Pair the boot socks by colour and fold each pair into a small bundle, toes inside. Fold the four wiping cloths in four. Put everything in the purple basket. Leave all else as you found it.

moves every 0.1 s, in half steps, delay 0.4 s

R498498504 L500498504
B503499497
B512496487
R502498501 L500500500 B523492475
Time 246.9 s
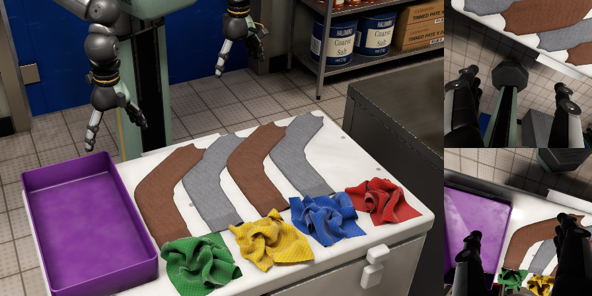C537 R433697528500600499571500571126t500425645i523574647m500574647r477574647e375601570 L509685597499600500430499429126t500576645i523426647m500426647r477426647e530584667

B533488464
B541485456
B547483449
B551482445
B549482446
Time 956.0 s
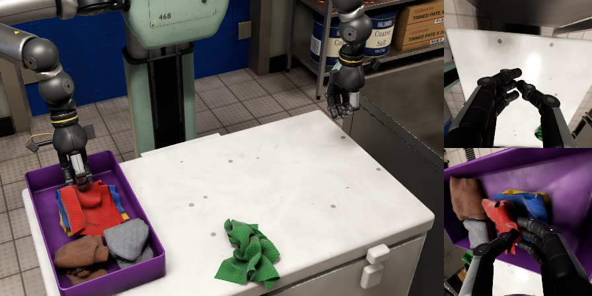C537 R416712497516592465461538584001t500493643i523505645m500511647r477505645e339634554 L577696550500600500542500409000t500506645i523497646m500491647r477496646e590600619

hold
hold
hold
hold
hold
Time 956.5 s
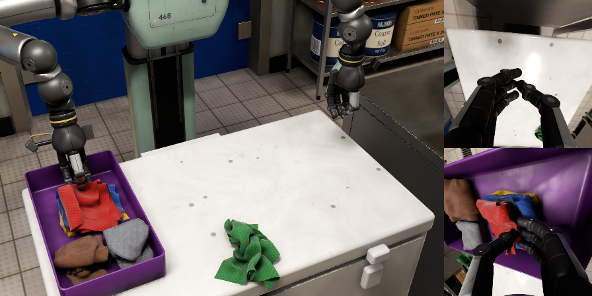C537 R414714500516593466461538584001t500493643i523505645m500511647r477505645e338636556 L577696550500600500542500409000t500506645i523497646m500491647r477496646e590600619

hold
Rt500504498i500501500m500495498r500501500
R500498504502500501500t500494500i500509501m500502499r500509501
R500500504504500501500t500485502i500516502m500510500r500516502
R500500504t500483502i500516502m500512500r500517502
R498500506501500503500i500511501
R498498506503498503500t500497501i500501500m500500501r500501500
Rt500498500i500501500m500500501r500501500
R500496504504500501500t500496500i500503500m500503500r500503500
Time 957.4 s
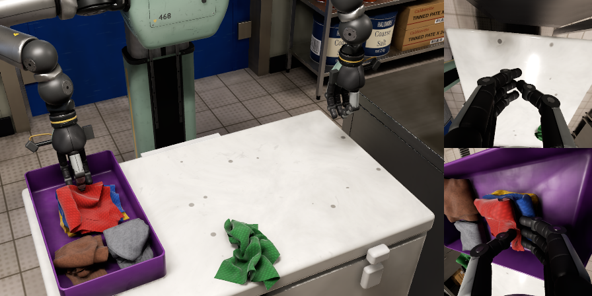C537 R414714500516593468460536585012t500486644i523515646m500516646r477514646e338635556 L577696550500600500542500409000t500506645i523497646m500491647r477496646e590600619

R500498506t500495500i500505500m500505499r500505500
R498498506504500501500
R497498507504500501500
R497496507506500502500m500501500
R496494509507500505500
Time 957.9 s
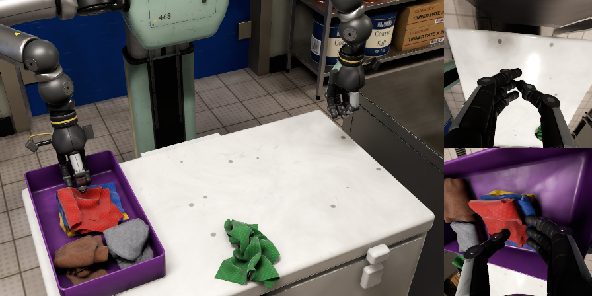C537 R414714501514595471459533585030t500475645i523523647m500523647r477523647e339634554 L577696550500600500542500409000t500506645i523497646m500491647r477496646e590600619

R496492511509500505500
R495490513510500506500
R495486513512500507500
R498480510513500505500
R500476506513500505500
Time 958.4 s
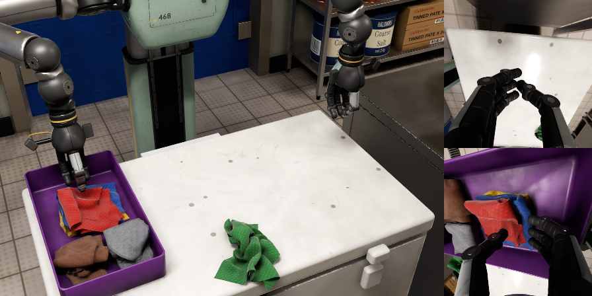C537 R413714502512596475458527587034t500473645i523525647m500525646r477525647e340633553 L577696550500600500542500409000t500506645i523497646m500491647r477496646e590600619

R499468502510500506500
R502460501510500506500
R503454499509500504500e524460482
R501450496509500504500e525444486
R499442491509500505500e526434489
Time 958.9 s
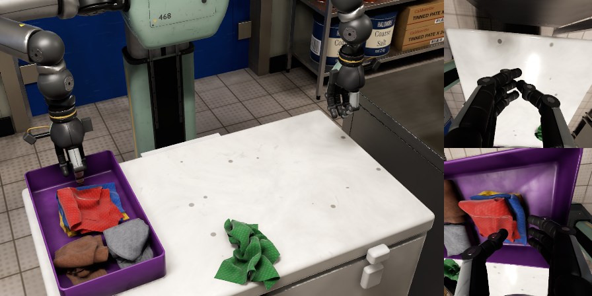C537 R412709505507599486457515589034t500473645i523525647m500525646r477525647e343629548 L577696550500600500542500409000t500506645i523497646m500491647r477496646e590600619

R498440489509500505500e530430490
R497434486509500505500e533426493
R496434483509500504500e536428497
R497456490e523452500
R499484497e511482498
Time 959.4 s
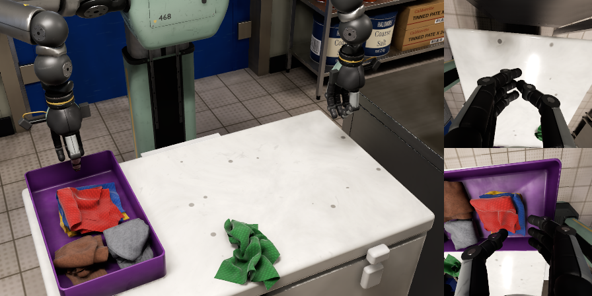C537 R412696503502600495457506590034t500473645i523525647m500525646r477525647e349618545 L577696550500600500542500409000t500506645i523497646m500491647r477496646e590600619

Re506496496
hold
R502504501501500503500t500501500i500499500m500499500r500498500
R517528489507500505500t500503500i500498500
R530554477512500507500t500501500i500499500
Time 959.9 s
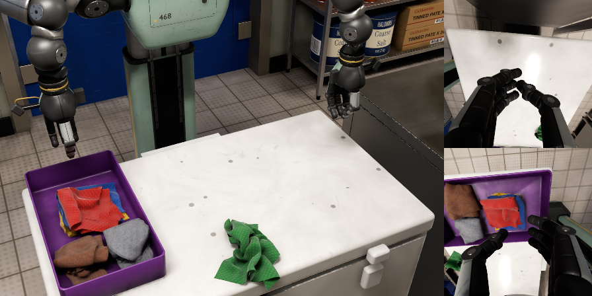C537 R412685500501600500457500590034t500473645i523525647m500525646r477525647e354604545 L577696550500600500542500409000t500506645i523497646m500491647r477496646e590600619

R534568472514500508500
R532564474514500508500
R527556480514502508500
R521550485515502506500
R514542491513500505500
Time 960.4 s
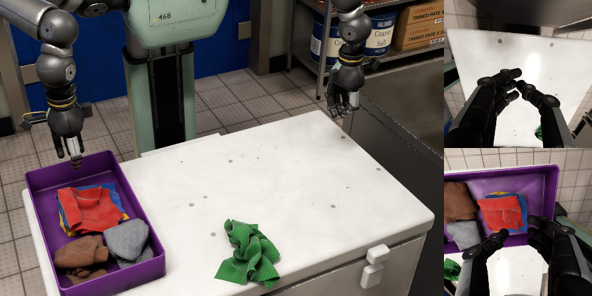C537 R415693497496600507457492590032t500475645i523524647m500525646r477524647e362602539 L577696550500600500542500409000t500506645i523497646m500491647r477496646e590600619

R508536497510500506500
R504532500
R502530501
R499526504
R499524504
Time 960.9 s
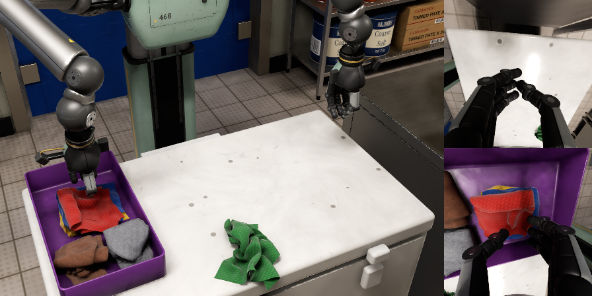C537 R421708492490597520459477588032t500475645i523524647m500524646r477524647e380605527 L577696550500600500542500409000t500506645i523497646m500491647r477496646e590600620

R501522503
R501518503e503522493
R501512503e500520494
R499508502
hold
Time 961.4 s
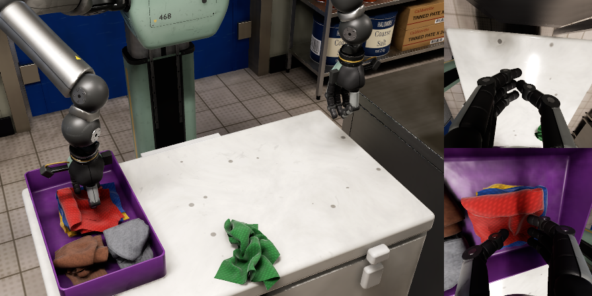C537 R422716492489597522459476588032t500475645i523524647m500524646r477524647e384610523 L577696550500600500542500409000t500506645i523497646m500491647r477496646e590600620

hold
hold
R499502504495500496500
R499504504490498494500e471512508
R499504504488498493500
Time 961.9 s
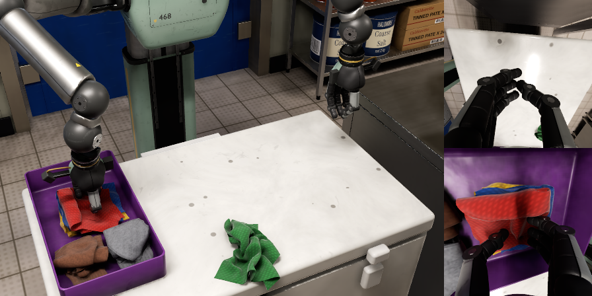C537 R422719492489597522459476588032t500475645i523524647m500524646r477524647e384613523 L577696550500600500542500409000t500506645i523497646m500491647r477496646e590600620

R499504504488500493500e469518509
hold
hold
hold
hold
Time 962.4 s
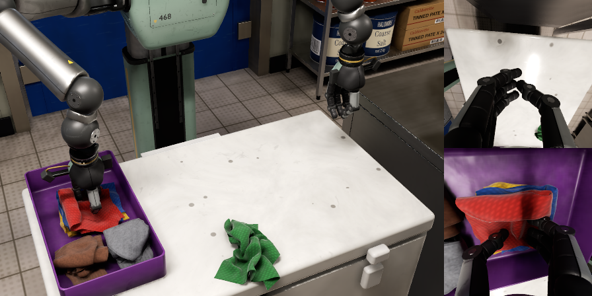C537 R422720492493599515457484589032t500475645i523524647m500524646r477524647e378614525 L577696550500600500542500409000t500506645i523497646m500491647r477496646e590600620

hold
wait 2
Rt500502500i500498500m500499500r500498500
Rr500499500
Rt500506498i500496499m500497499r500497499
Rt500510497i500494499m500495499r500495499
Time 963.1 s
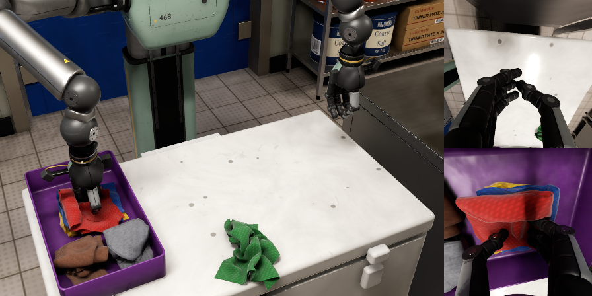C537 R422720492494599513457486589032t500475645i523524647m500524646r477523647e375616525 L577696550500600500542500409000t500506645i523497646m500491647r477496646e590600620

Rt500510497m500495499r500494499
Rt500508498i500495499m500496500r500495499
Rt500506499i500496499m500496500r500496499
Rt500505499i500496499m500496499r500496499
Rt500504499m500496499
Ri500497500r500497500
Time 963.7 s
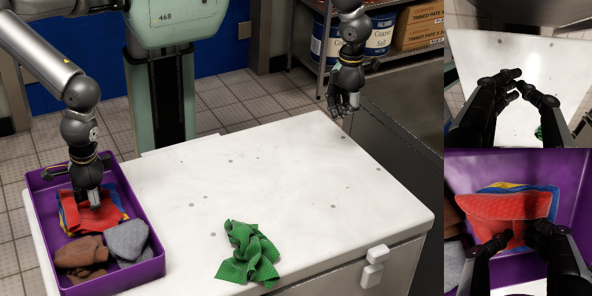C537 R422720492494599513457486589017t500485642i523518646m500519645r477517646e375616525 L577696550500600500542500409000t500506645i523497646m500491647r477496646e590600620

Rt500503500i500497500m500497500r500497500
hold
Rt500503500i500497500m500498500r500497500
Rm500498500
Rt500503500i500497500m500497500r500497500
hold
Rt500503500i500497500m500497500r500498500
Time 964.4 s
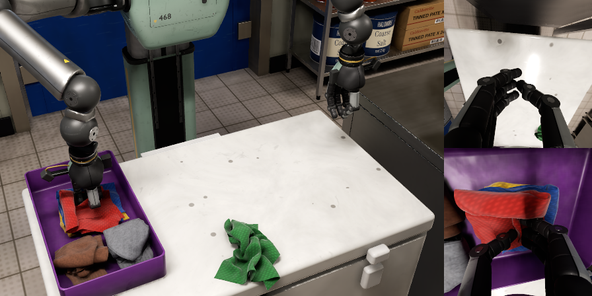C537 R422720492494599513457486589005t500491641i523512645m500513645r477512645e375616525 L577696550500600500542500409000t500506645i523497646m500491647r477496646e590600620

Rt500503499i500497499r500497499
Rm500496500
Rt500504498m500496499
Rt500504499r500498500
Ri500499500
Rm500496499
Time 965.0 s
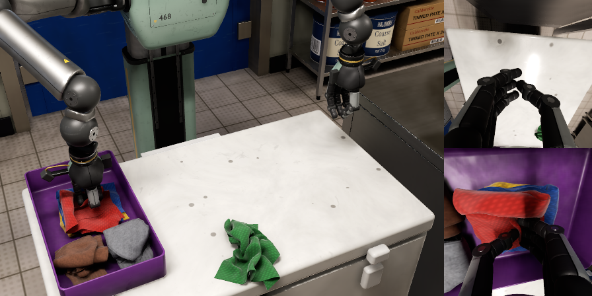C537 R422720492494599513457486589001t500493642i523508645m500512646r477508645e375616525 L577696550500600500542500409000t500506645i523497646m500491647r477496646e590600620

Ri500498500m500495499
Rt500504498r500498500
Rt500505498
Ri500498500m500494498
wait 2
Rr500498500
hold
R499494502t500506498r500498499
R499488502
R501484503i500499500m500493498
R501480503
R499478502498500499500
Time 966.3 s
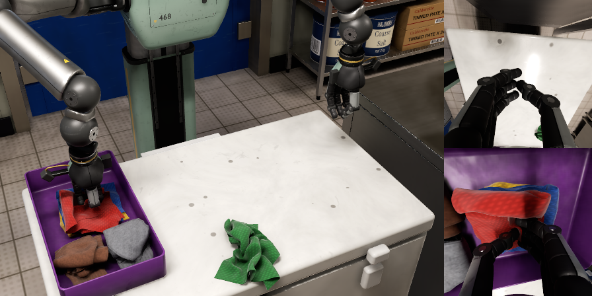C537 R422720492494599513457486589000t500494643i523505645m500512646r477505645e375616526 L577696550500600500542500409000t500506645i523497646m500491647r477496646e590600620

R499476502
R499472502496500499500i500499500r500498500
R499468502493500495500
R500464500491500495500
R498462499493500497500t500506497m500492497
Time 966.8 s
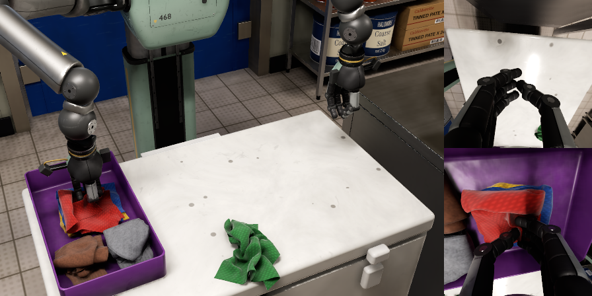C537 R422716492494599512458487590000t500494643i523504645m500512647r477504645e374614526 L577696550500600500542500409000t500506645i523497646m500491647r477496646e590600620

R498458499493500497500
R501456498493500497500t500507497
R499452497493500497500
R499450497493500497500
R498460499494500498500
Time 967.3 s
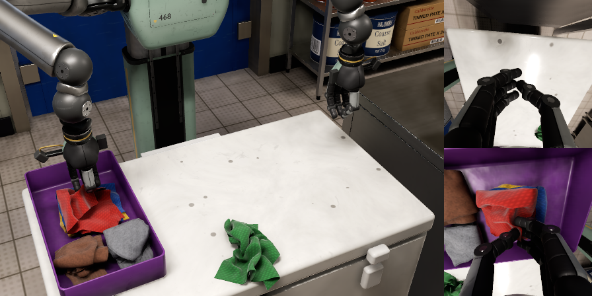C537 R422707491498600506457493590000t500494643i523503645m500512647r477504645e369612530 L577696550500600500542500409000t500506645i523497646m500491647r477496646e590600620

R500480500i500499499
hold
hold
hold
hold
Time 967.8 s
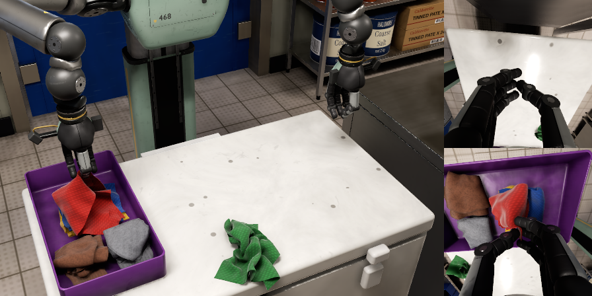C537 R421696490500600500457500590000t500494643i523503645m500512647r477503645e365609534 L577696550500600500542500409000t500506645i523497646m500491647r477496646e590600620

hold
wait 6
R502476501498500499500e500486504
R503454499496500499500e499480508
R503444499494500498500e498478510
R502446501494500498500e502474511
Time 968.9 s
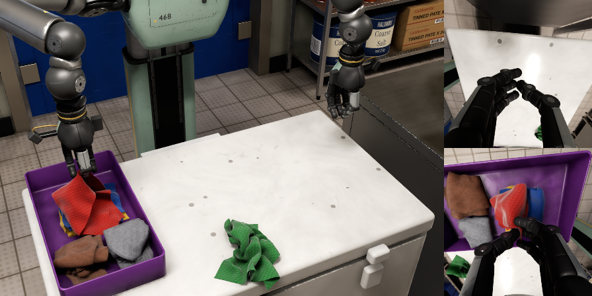C537 R421696490500600500457500590000t500494643i523503644m500512647r477503645e365609534 L577696550500600500542500409000t500506645i523497646m500491647r477496646e590600620

R501446498496500499500e506466513
R503446497496500499500e506468511
R503446497496500499500e505474508
R503446497496500499500e505476508
R503446497494500498500e508470512
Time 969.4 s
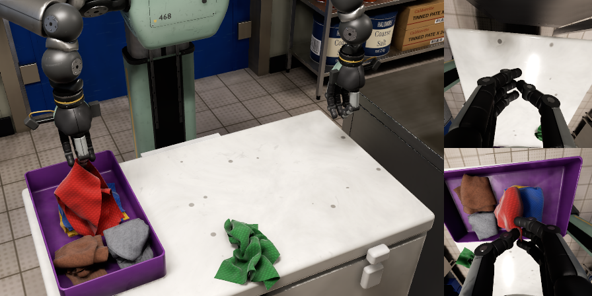C537 R422684489502600496457504590000t500494643i523503644m500512647r477503645e364603538 L577696550500600500542500409000t500506645i523497646m500491647r477496646e590600620

R503446497494500498500e509466514
R503444497494500498500e511466515
R503444497494502498500e511468515
R507442498493502497500e511468517
R511438500491500496500e510468519
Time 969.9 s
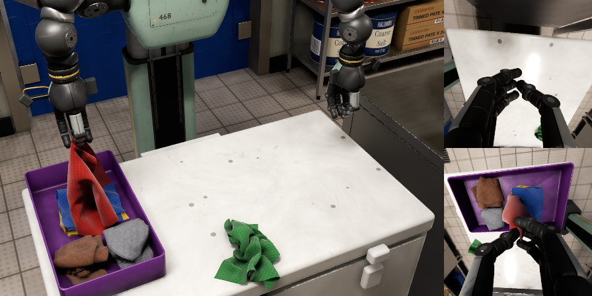C537 R423671487504600493457508590000t500494643i523503644m500512647r477503645e364597540 L577696550500600500542500409000t500506645i523497646m500491647r477496646e590600619

R513436501491500496500e511468517
R516438502493500497500e513470516
R520442503491500496500e514474514
R522450504491500495500e513478511
R526458504493500495500
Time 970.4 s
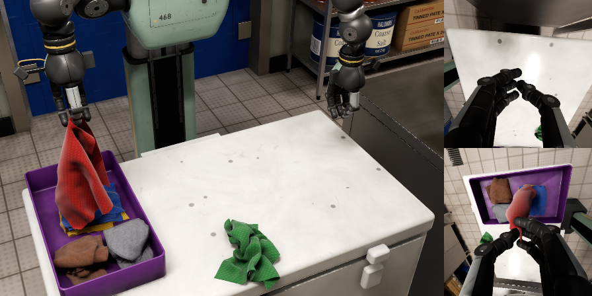C537 R424656486506599486458515589000t500494643i523503644m500512647r477503645e366588546 L577696550500600500542500409000t500506645i523497646m500491647r477496646e590600620

R530466505493500497500
R539476509494500498500
R549478512496500499500
R557478513496500499500
R563480516496500499500
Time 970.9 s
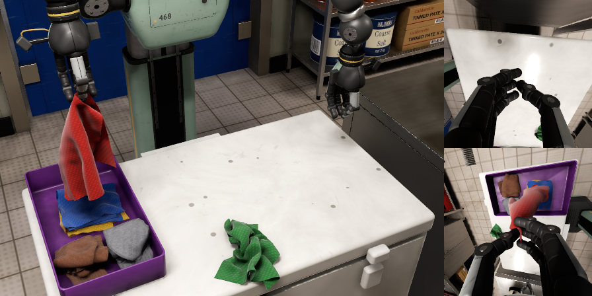C537 R431640486510597478459524588000t500494643i523503644m500512647r477503645e369581550 L577696550500600500542500409000t500506645i523497646m500491647r477496646e590600619

R565484521497498497500
R567486521497498497500
R565490521496500499500e544480498
R559494520496500499500
R552496520
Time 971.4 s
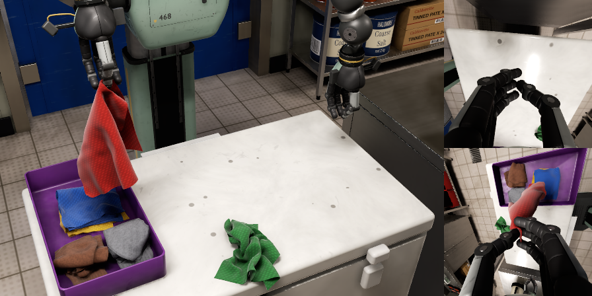C537 R444635489511596475459528587000t500494643i523503644m500512647r477503645e376577549 L577696550500600500542500409000t500506645i523497646m500491647r477496646e590600619

R550498519499500497500
R547500518
R547502518
R546504520
R544508519
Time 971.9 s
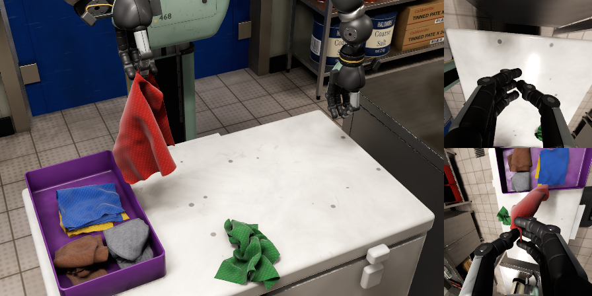C537 R461633494513595472459531586000t500494643i523503644m500512647r477503645e386572548 L577696550500600500542500409000t500506645i523497646m500491647r477496646e590600619

R542508518
R540512518e540494496
R540514518
R538516519
R538518519
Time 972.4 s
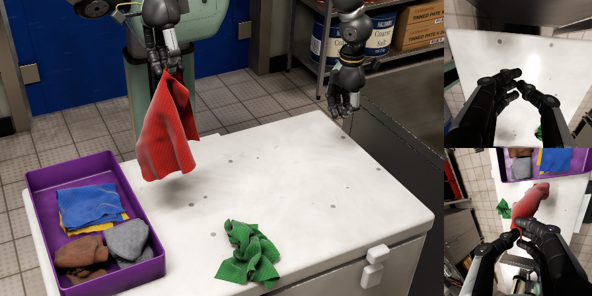C537 R476635499514595472460531586000t500494643i523503644m500512647r477503645e397571546 L577696550500600500542500409000t500506645i523497646m500491647r477496646e590600620

R534520517
R519512512
R504502506
R497498503
hold
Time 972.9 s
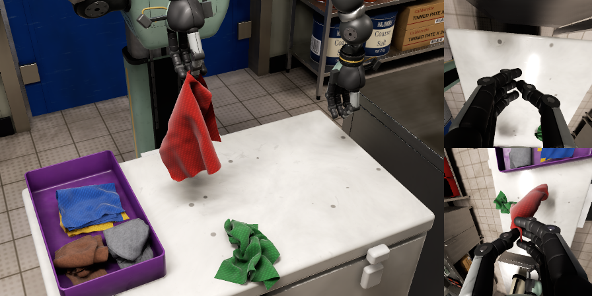C537 R486639503514595472459531586000t500494643i523503644m500512647r477503645e404570545 L577696550500600500542500409000t500506645i523497646m500491647r477496646e590600620

hold
hold
R498498499
R496498499
hold
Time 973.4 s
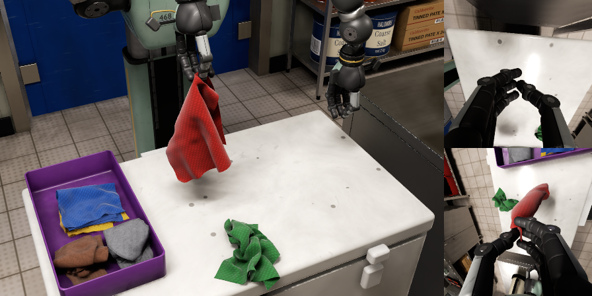C537 R488641504514595472459531586000t500494643i523503644m500512647r477503645e406571544 L577696550500600500542500409000t500506645i523497646m500491647r477496646e590600620

hold
hold
hold
hold
hold
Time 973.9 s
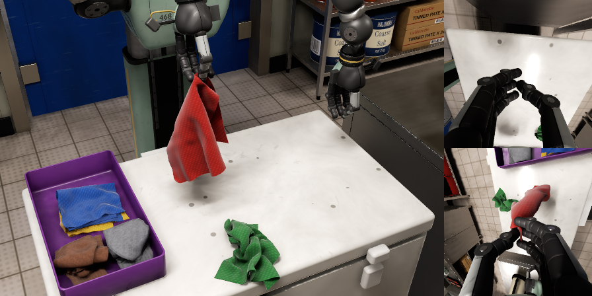C537 R488641503514595472459531586000t500494643i523503644m500512647r477503645e406571544 L577696550500600500542500409000t500506645i523497646m500491647r477496646e590600620

hold
hold
hold
hold
hold
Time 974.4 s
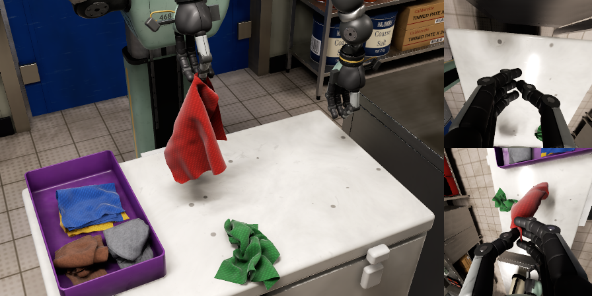C537 R488641504514595472459531586000t500494643i523503644m500512647r477503645e406571544 L577696550500600500542500409000t500506645i523497646m500491647r477496646e590600620

hold
hold
hold
hold
hold
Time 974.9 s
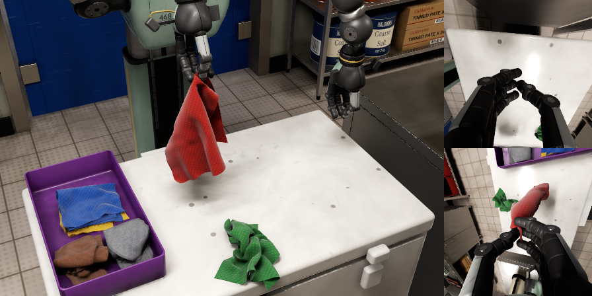C537 R488641504514595472459531586000t500494643i523503644m500512647r477503645e406571544 L577696550500600500542500409000t500506645i523497646m500491647r477496646e590600620

hold
hold
hold
hold
hold
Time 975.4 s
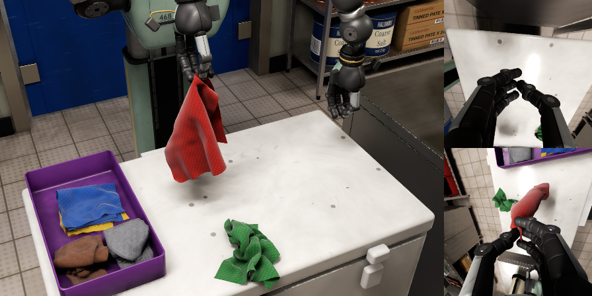C537 R488641504514595472459531586000t500494643i523503644m500512647r477503645e406571544 L577696550500600500542500409000t500506645i523497646m500491647r477496646e590600620

hold
hold
hold
hold
R526500506498494499500 L511496515
